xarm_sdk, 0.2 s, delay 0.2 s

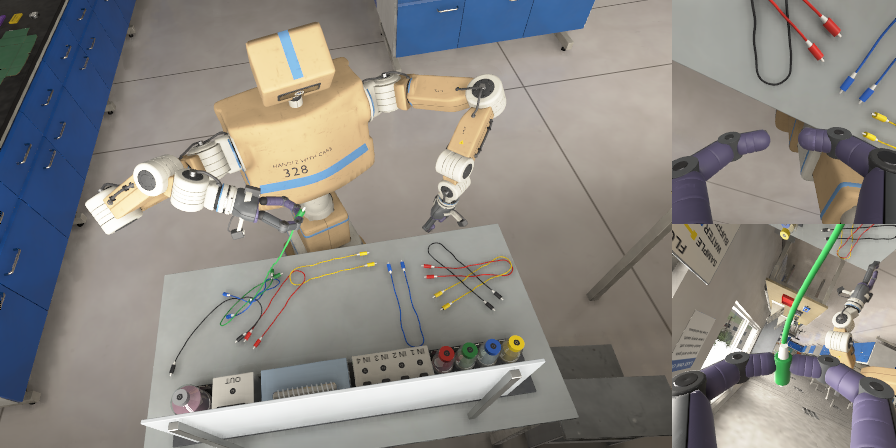R 408 -131 592, 42 80 -43, -88 25 -39, 7, tips 0 -13 129, 0 11 129. L 337 293 172, -13 -3 -99, 24 -97 0, 21, tips 0 19 130, 0 -19 131. Base. Camera 922 -219 1312, -54 16 -83, 42 91 -9
right.set_servo_cartesian([408.1, -131.1, 592.3, -137.6, 54.5, -69.4])
right.set_gripper_position(50)
right.move_thumb(0.0, -13.1, 129.5)
right.move_index(0.0, 11.0, 129.5)
left.set_servo_cartesian([337.2, 293.4, 171.8, 179.9, 7.7, 13.8])
left.set_gripper_position(144)
left.move_thumb(0.0, 19.4, 130.1)
left.move_index(0.0, -18.6, 130.6)
base.move(0.0, 0.0, 0.0)

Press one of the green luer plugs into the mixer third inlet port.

right.set_servo_cartesian([408.1, -127.6, 592.6, -137.6, 54.5, -69.4])
right.set_gripper_position(0)
right.move_thumb(0.0, -3.9, 123.7)
right.move_index(0.0, -3.0, 121.4)
left.set_servo_cartesian([337.4, 295.8, 171.1, 179.8, 7.8, 13.8])
left.set_gripper_position(145)
left.move_thumb(0.0, 19.6, 130.3)
left.move_index(0.0, -18.9, 130.8)
base.move(29.1, 58.5, 9.3)
